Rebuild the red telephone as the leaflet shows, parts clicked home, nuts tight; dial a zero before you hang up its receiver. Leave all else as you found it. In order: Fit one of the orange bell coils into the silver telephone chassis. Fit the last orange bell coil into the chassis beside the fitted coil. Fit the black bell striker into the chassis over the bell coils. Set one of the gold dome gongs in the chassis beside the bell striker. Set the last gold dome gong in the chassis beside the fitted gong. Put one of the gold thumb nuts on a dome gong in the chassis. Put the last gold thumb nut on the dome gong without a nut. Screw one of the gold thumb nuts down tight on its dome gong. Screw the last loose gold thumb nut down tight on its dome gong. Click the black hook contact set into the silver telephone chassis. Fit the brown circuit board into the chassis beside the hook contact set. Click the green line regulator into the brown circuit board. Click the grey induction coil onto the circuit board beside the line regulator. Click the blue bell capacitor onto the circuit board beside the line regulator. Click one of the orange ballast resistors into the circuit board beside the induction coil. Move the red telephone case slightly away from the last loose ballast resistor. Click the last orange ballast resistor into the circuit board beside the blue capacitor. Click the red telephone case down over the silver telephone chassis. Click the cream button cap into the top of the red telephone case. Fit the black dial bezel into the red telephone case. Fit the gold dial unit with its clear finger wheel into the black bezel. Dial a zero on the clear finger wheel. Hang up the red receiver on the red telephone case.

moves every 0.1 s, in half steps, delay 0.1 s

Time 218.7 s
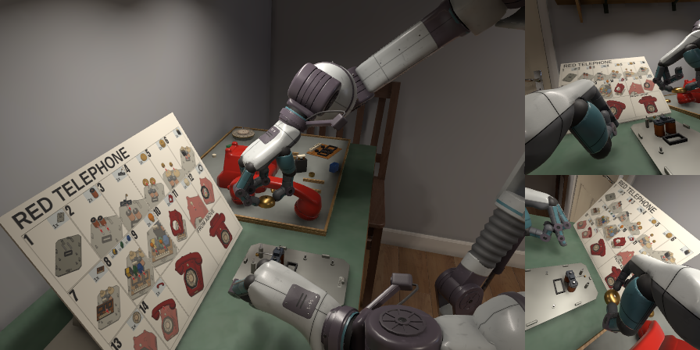C527 R500604418501600500407500463017t524532634i526582636m509556578e564574534 L497612365462569561581557485000t530447601i526441653m508446593e648573316

R490544425
R493546453
R495540479498500501500
R499530496
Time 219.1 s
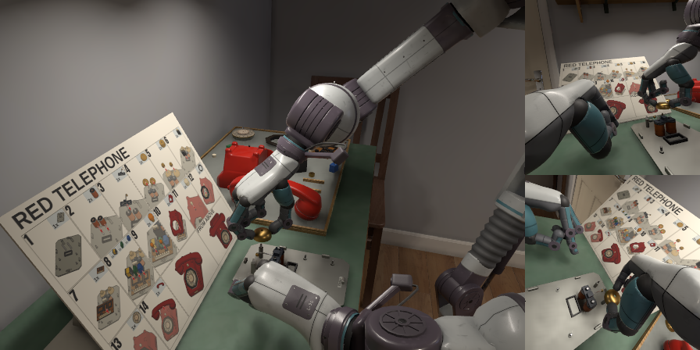C527 R498613406501600500407501465017t524532634i526582636m509556578e564578522 L497613365462569561581557485000t530447601i526441653m508446593e648573316

R500520503
R500512503
hold
hold
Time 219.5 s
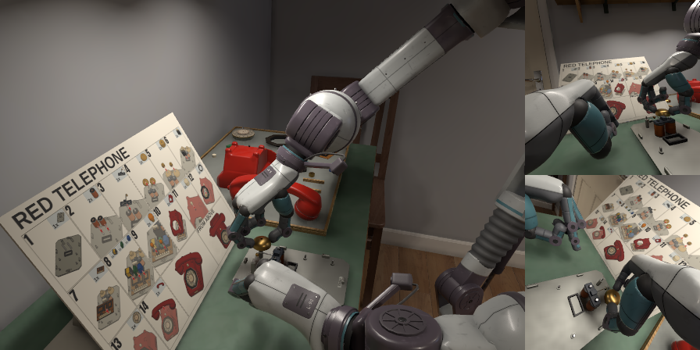C527 R498616407500600500407500464017t524532634i526582636m509556578e565579523 L497612365462569561581557485000t530447601i526441653m508446593e648573316

hold
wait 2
R499504498504502502500
R499508498505502504500
R499510498
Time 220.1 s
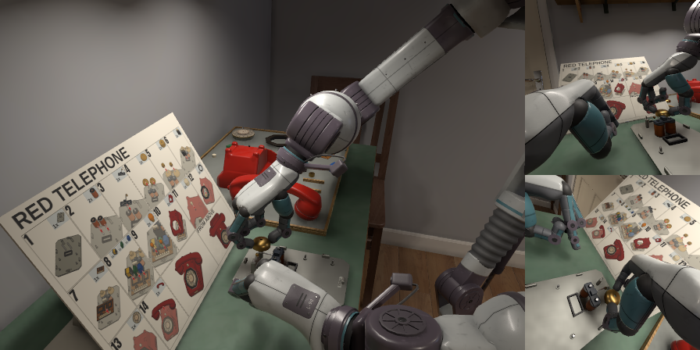C527 R498616407499600502406500465017t524532634i526582636m509556578e565579522 L497613365462569561581557485000t530447601i526441653m508446593e648573316

R497510500501500502500e496496501
R500510500
R500510500
R500512500
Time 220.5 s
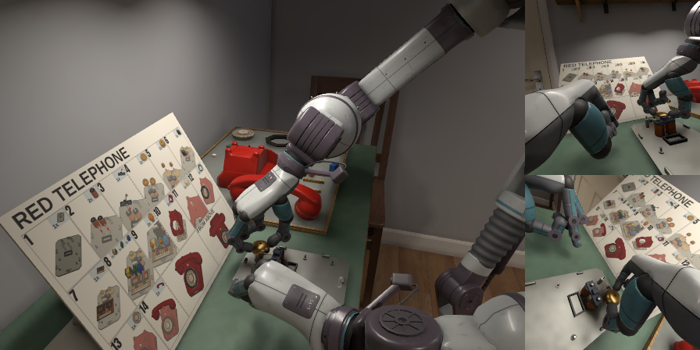C527 R498619407498600502406499465017t524532634i526582636m509556578e565579522 L497612366462569561581557485000t530447601i526441653m508446593e648573316

R500510500
hold
R500502500
hold
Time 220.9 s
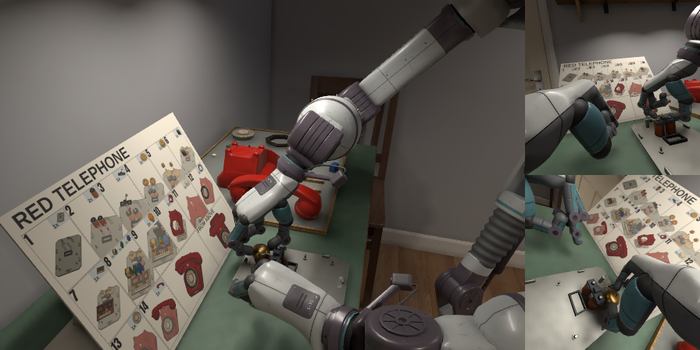C527 R497620407498600502406499465017t524532633i526582635m509556578e566580522 L497612365462569561581557485000t530447601i526441653m508446593e648573316

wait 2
Rt500503498i501495498
Rt500501500i500498500
Rt500499500i500501500
hold
Rt500498500
Ri500502500
Rt500497500i499504500
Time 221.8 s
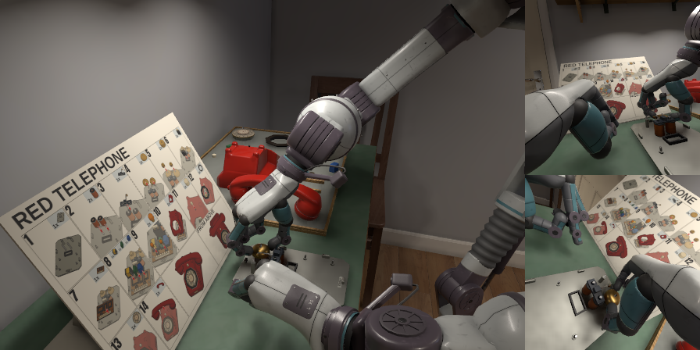C527 R497620407498600502406499465019t524531634i526583636m509556578e566580522 L497613365462569561581557485000t530447601i526441653m508446593e648573316

Rt500496500i499505500
Rt500498500m500499505
Rm500499507
Rm500500507
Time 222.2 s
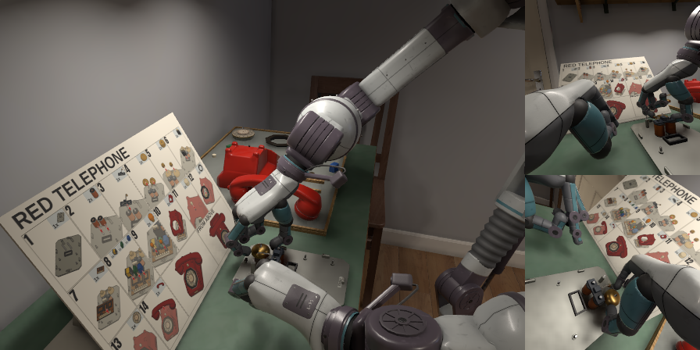C527 R497620407498600502406499465024t524527634i525588636m509555581e566580522 L497612365462569561581557485000t530447601i526441653m508446593e648573316

Rm500500507
Rm500500507
Rm500499506
hold
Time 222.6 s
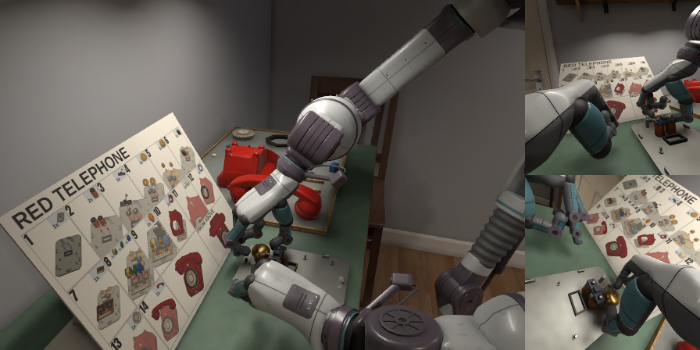C527 R497620407498600502406499465024t524528634i525588636m509555590e566580522 L497612365462569561581557485000t530447601i526441653m508446593e648573316

hold
Rm500500501e483482507
Re467462516
Re459452518
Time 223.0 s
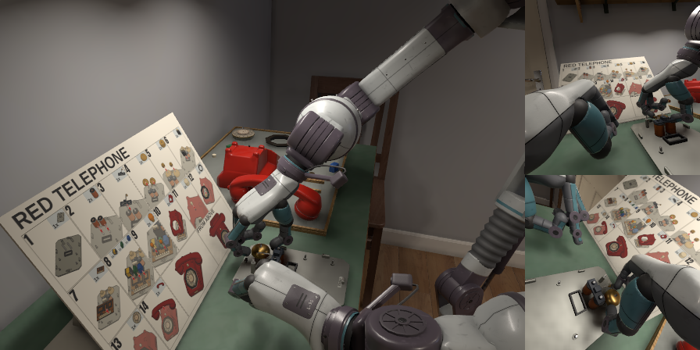C527 R498620407498600502406499465023t524528634i525588636m509554593e562576524 L497612365462569561581557485000t530447601i526441653m508446593e648573316

R501502502e460452517
Re462454516
Re472464509
hold
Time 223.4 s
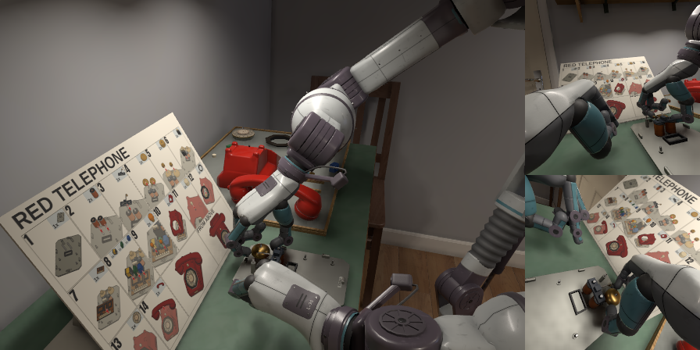C527 R497620407498600502406499465024t524528634i525588636m509554593e555567527 L497613365462569561581557485000t530447601i526441653m508446593e648573316

hold
hold
R500484500t500498500i500502500
R504466505
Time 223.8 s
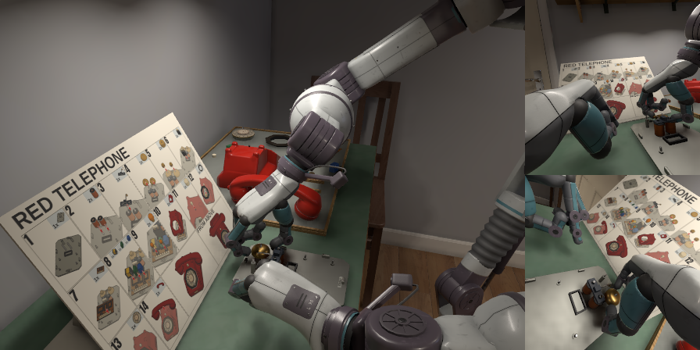C527 R498620407498600502406499465024t524528634i525589636m509554593e554566527 L497613365462569561581557485000t530447601i526441653m508446593e648573316

R515446524500496500500
R527438547502490499500e495468558
R538440569502472499500e503450595
R544450584499452498500e511436623
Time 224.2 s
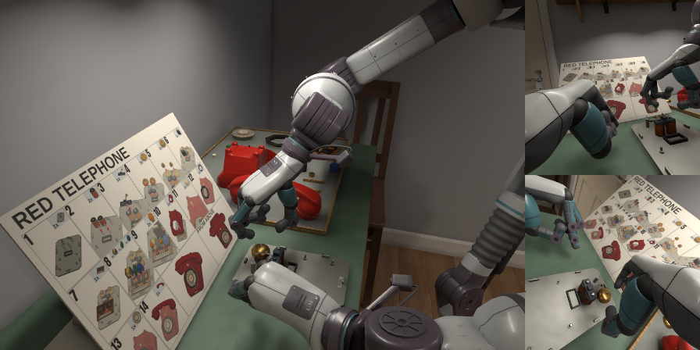C527 R502608413498600502408499460026t524526634i525590636m509555593e554559539 L497613365462569561581557485000t530447601i526441653m508446593e648573316

R543460592499440498500e521424633
R537470592500434497500e525416625
R528472589499432496500
R519480590498432494500
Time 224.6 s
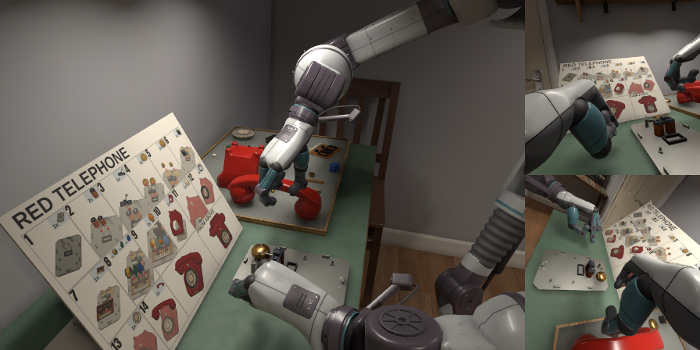C527 R510600432496600502435499424026t524526634i525590636m509555593e559542566 L497612366462569561581557485000t530447601i526441653m508446593e648573316

R502484588499438496500e518410579
R486484582498442497500
R469488572499446496500
R451492558499446496500
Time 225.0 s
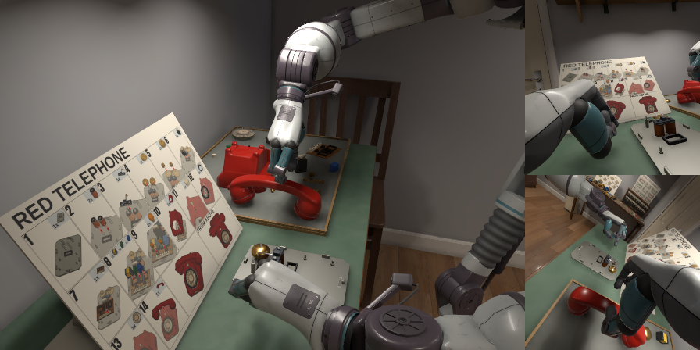C527 R511597450497600501476500403026t524526634i525590636m509555593e562527578 L497612365462569561581557485000t530447601i526441653m508446593e648573316

R436492547500444497500
R420496536500440497500
R406498524500436497500
R399504512500434497500
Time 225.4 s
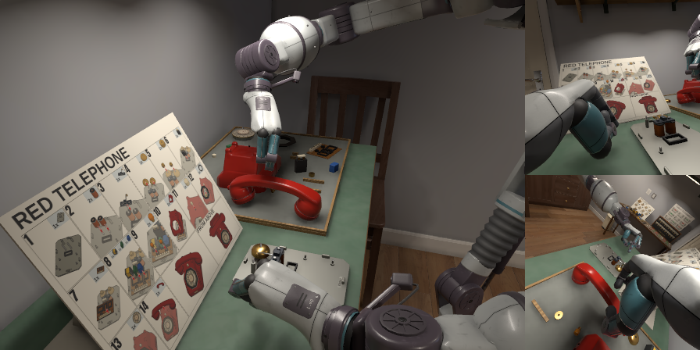C527 R496596460498600500518500402026t524526634i525590636m509555593e556529570 L497612366462569561581557485000t530447601i526441653m508446593e648573316

R400506502502434499500e424512382
R402510495503440500500
R405512493503452500500
R421518491504470499500
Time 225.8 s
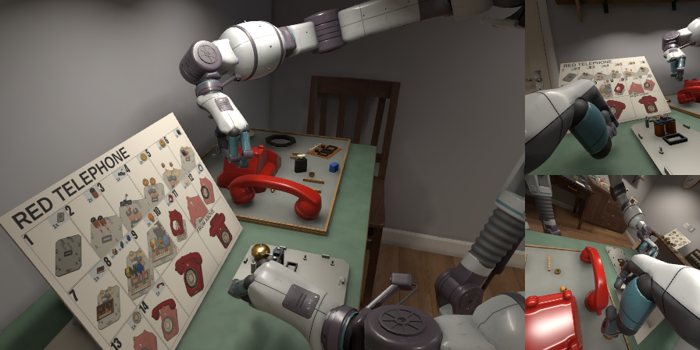C527 R476597460500600499560499420026t524526634i525590636m509555593e541532544 L497612365462570561581557485000t530447601i526441653m508446593e648573316

R440520492504486502500
R461518494
R479516498
R490514500
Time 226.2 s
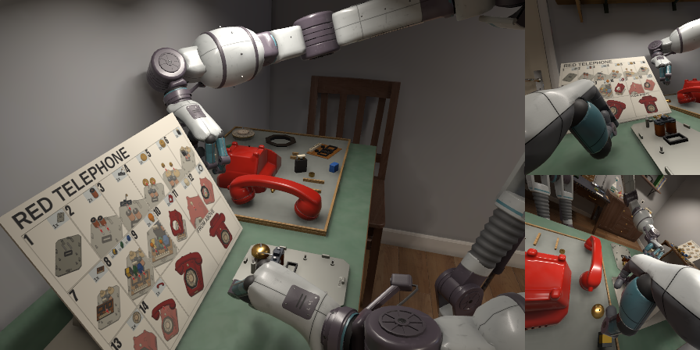C527 R464601459500600499567500426026t524526634i525590636m509555593e536532532 L497613365462569561581557485000t530447601i526441653m508446593e648573316

R494512499
hold
hold
hold
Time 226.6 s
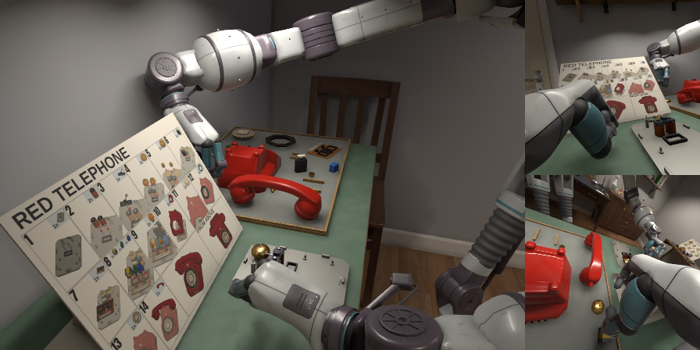C527 R463603459499600500567501426026t524526634i525590636m509555593e536532531 L497612365462569561581557485000t530447601i526441653m508446593e648573316

hold
hold
R500514500
R503528500
R504546499500498497500e499512486
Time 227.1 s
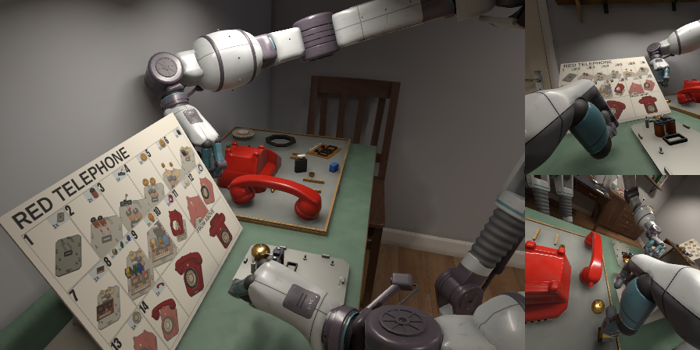C527 R464605459499600500567501426026t524526634i525590636m509555593e536534530 L497612365462569561581557485000t530447601i526441653m508446593e648573316

R503554498e500514480
R502558499e503520478
R501556502e505520479
R503544500e503516483
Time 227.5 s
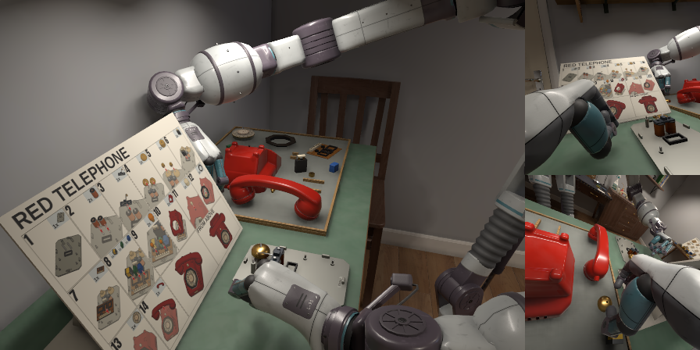C527 R464616459501600500568500427026t524526634i525590636m509555593e537537525 L497612365462569561581557485000t530447601i526441653m508446593e648573316

R502532499
R498520501
R500514500
hold
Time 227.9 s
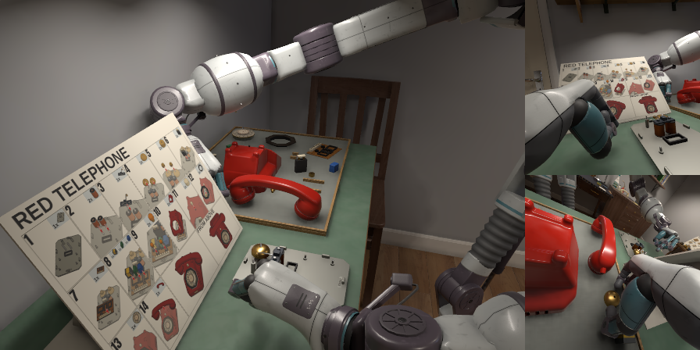C527 R464623459501600500568500427026t524526634i525590636m509555593e537540523 L497612365462569561581557485000t530447601i526441653m508446593e648573316

R500502500
Rt500502500i500498500
Rt500506500i501495500
Ri501495500
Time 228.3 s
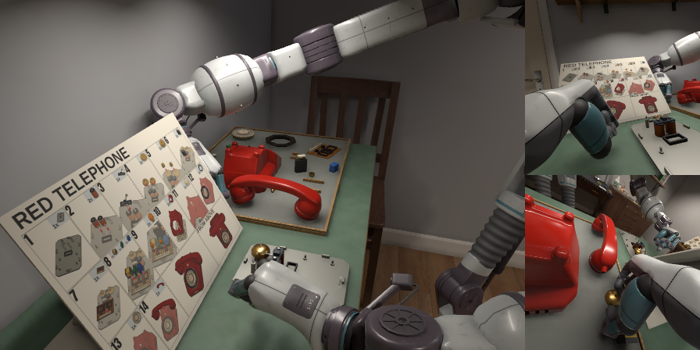C527 R464623459500600500568500427024t524528634i525588635m509555593e537540523 L497612365462569561581557485000t530447601i526441653m508446593e648573316

Ri501495500
Ri500495500
Ri500495500
Rt500498500i500499500
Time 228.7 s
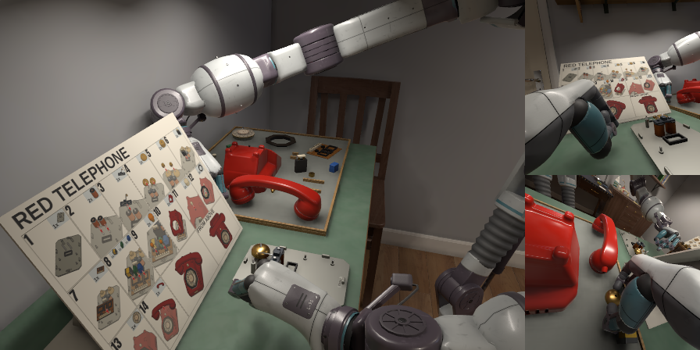C527 R464623459500600500568500427017t524531634i526583636m509555593e537540523 L497612365462569561581557485000t530447601i526441653m508446593e648573316

Rt500500499i500499499m500500499
Rt500502498i500498498m500500496
hold
Rt500503499i500496499m500500496
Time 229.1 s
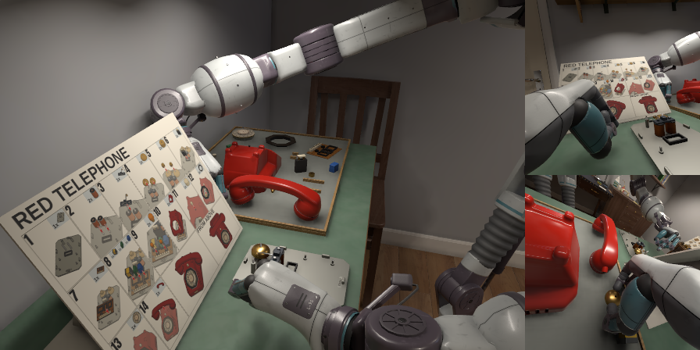C527 R464623459500600500568500427017t524531633i526582635m509555590e537540523 L497613365462569561581557485000t530447601i526441653m508446593e648573316

R500496500t500503499m500500496
R500494500t500504499i501495499m500500496
R500494500t500505499i501493498m500500496
Rm500500496
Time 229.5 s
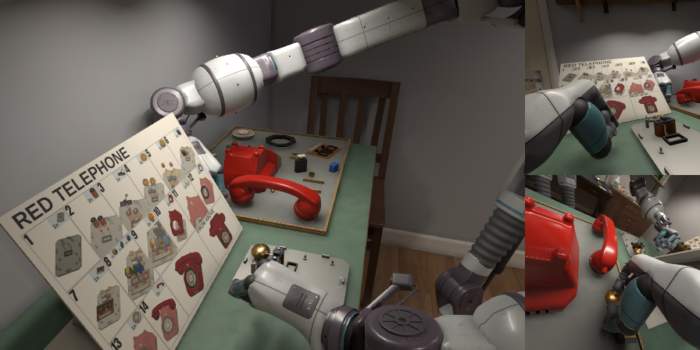C527 R464622459500600500568500427016t524532633i526583636m509555585e537539523 L497612365462569561581557485000t530447601i526441653m508446593e648573316

hold
Rt500505498m500500496
hold
R500490500
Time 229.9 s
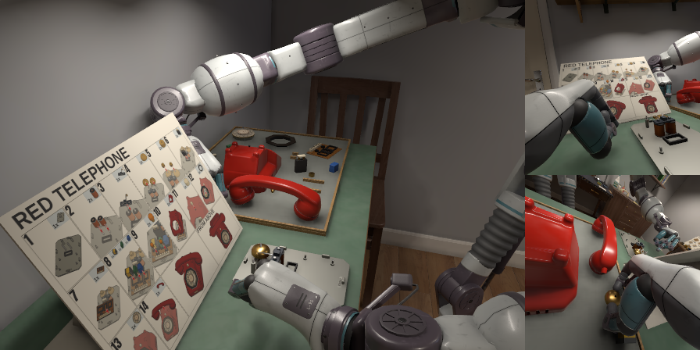C527 R464622459500600500568500427016t524532634i526582636m509555580e537539523 L497612365462569561581557485000t530447601i526441653m508446593e648573316

R502480499m500501498
R502468499
R506460501
R522444499
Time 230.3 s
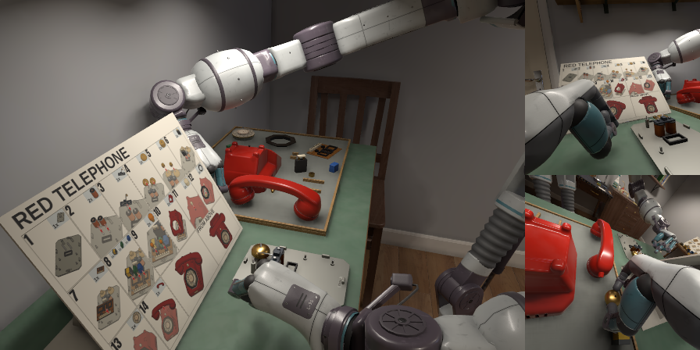C527 R465616459500600500568500427017t524532634i526582636m509556579e537537527 L497612365462569561581557485000t530447601i526441653m508446593e648573316

R542432496
R568430495e519478583
R590440491499504498500e526480590
R605456485499506498500
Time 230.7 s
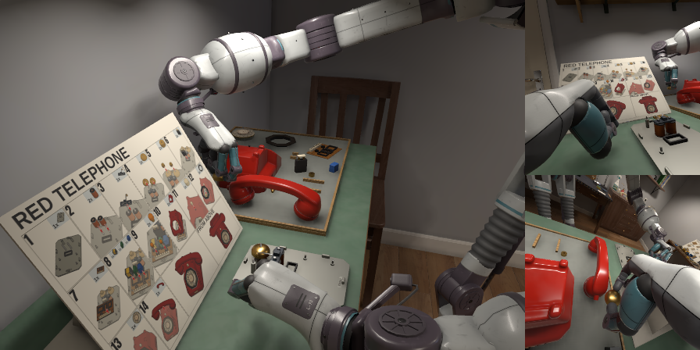C527 R478602457499600501567501426017t524532634i526582636m509556578e541533544 L497613366462569561581557485000t530447601i526441653m508446593e648573316

R609466477498506497500
R608480465499506496500
R603490454499506496500
R593500437498506497500e510508510
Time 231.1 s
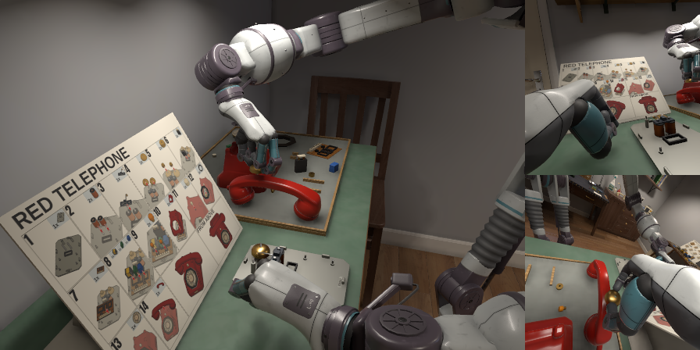C527 R501597450500600501564501423017t524532634i526582636m509556578e547534555 L497612366462569561581557485000t530447601i526441653m508446593e648573316

R577508419499508498500e498512487
R549514402499508498500e484522455
R524518391499506498500e475528429
R494516388499506498500e471524412
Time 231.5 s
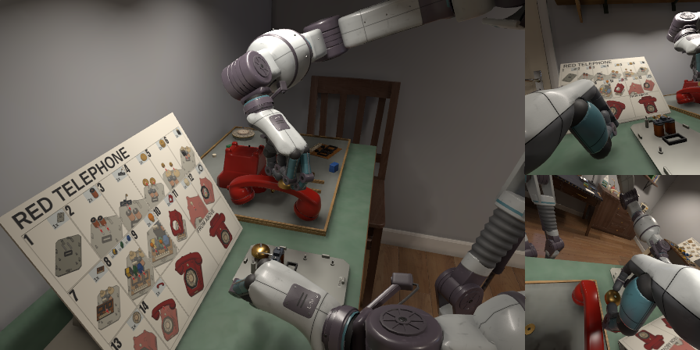C527 R512599431500600501560501420017t524532634i526582636m509556578e544537547 L497612366462569561581557485000t530447601i526441653m508446593e648573316

R473518389497506500500e469522404
R459522396498506501500e471518400
R451524402498506501500e476516396
R444526407498506501500e480512395
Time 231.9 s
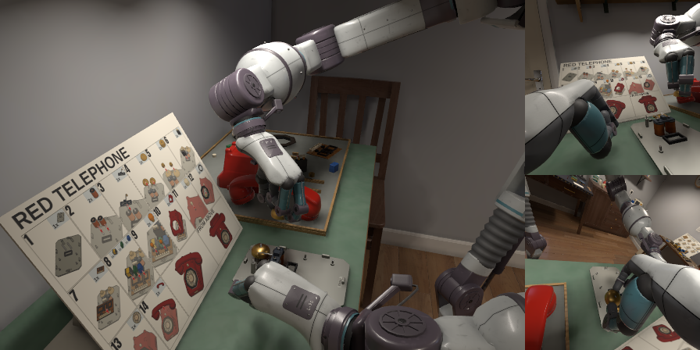C527 R505604408501600501556500417017t524532634i526582636m509556578e538541525 L497612365462569561581557485000t530447601i526441653m508446593e648573316

R444532417
R455538439500502503500
R468536459
R483532483
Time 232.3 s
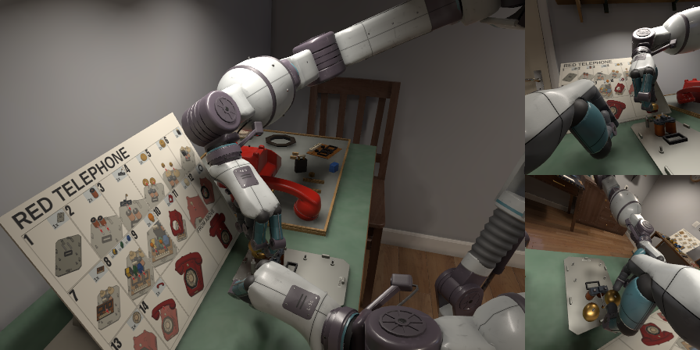C527 R495611393502600501554500416017t524532634i526582636m509556578e536544506 L497613365462569561581557485000t530447601i526441653m508446593e648573316

R495526496
R498518501
R498512501
hold
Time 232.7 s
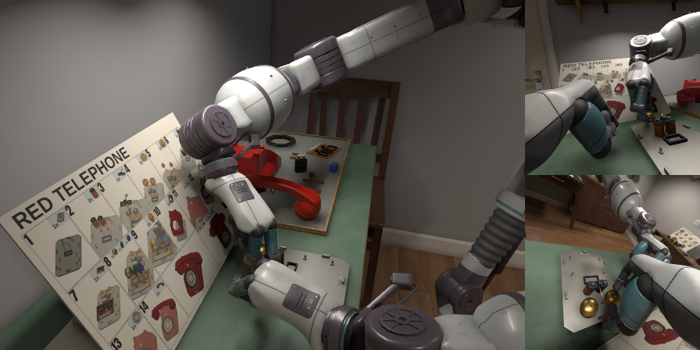C527 R495616393501600500554500416017t524532634i526582636m509556578e537546504 L497612366462569561581557485000t530447601i526441653m508446593e648573316

hold
hold
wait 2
R502504499
R500508497502500499500
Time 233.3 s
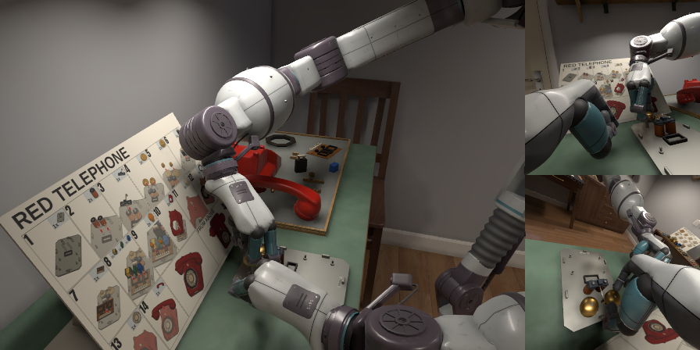C527 R494616393501600500554500416017t524532634i526582636m509556578e537546504 L497612365462569561581557485000t530447601i526441653m508446593e648573316

R499510498
R500510500
R501512502
R500512500
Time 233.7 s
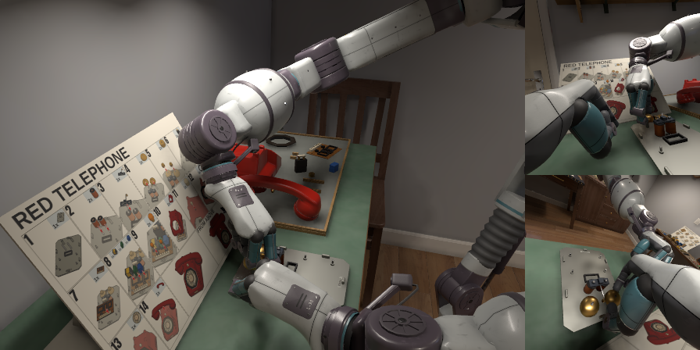C527 R495618393501600501554500416017t524532634i526582636m509556578e538547503 L497613365462569561581557485000t530447601i526441653m508446593e648573316

R498510501
R500510500
hold
R500502500
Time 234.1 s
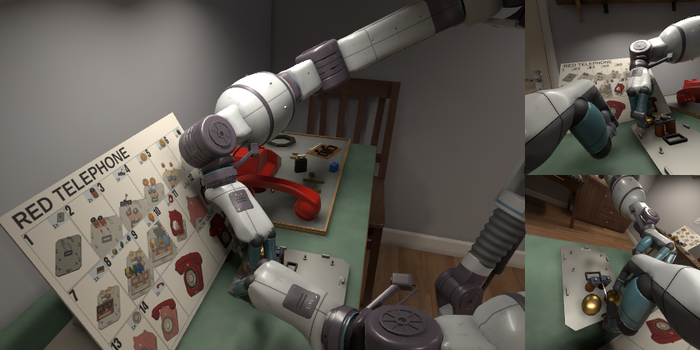C527 R495620393501600501554500416017t524532634i526582636m509556578e538548503 L497612365462569561581557485000t530447601i526441653m508446593e648573316

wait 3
Rt500504499i501495498
Rt500501499i500498499
Rt500499500i500501500
hold
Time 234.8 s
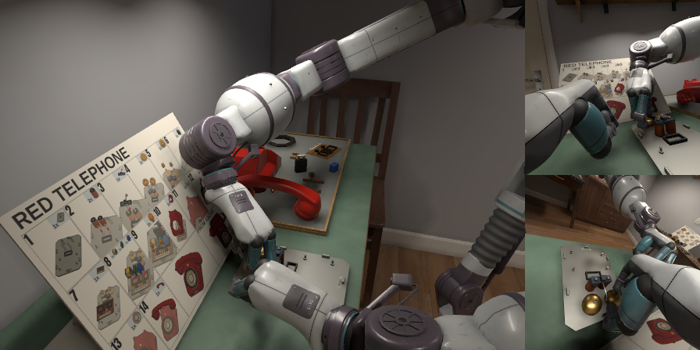C527 R494620393501600501554500416017t524532634i526583636m509556578e538548503 L497612365462569561581557485000t530447601i526441653m508446593e648573316

Rt500498500i500501500
Ri500502500
Rt500497500i499503500
Rt500496500i499505500m500499504
Rt500498500m500500507
Rm500500507
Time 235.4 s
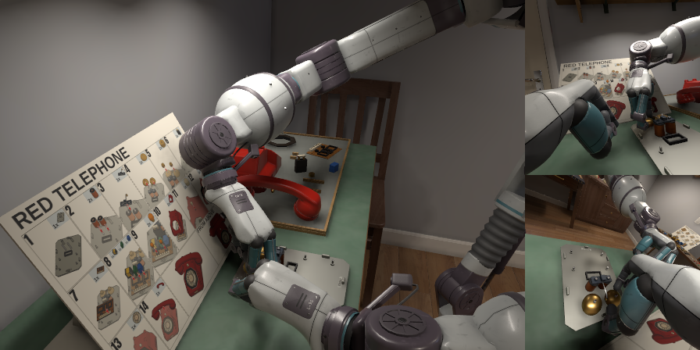C527 R494620393501600501554500416023t524527634i525587636m509555581e538548503 L497612365462569561581557485000t530447601i526441653m508446593e648573316

Rm500500508
Ri500500499m500500507
Rm500499506
hold
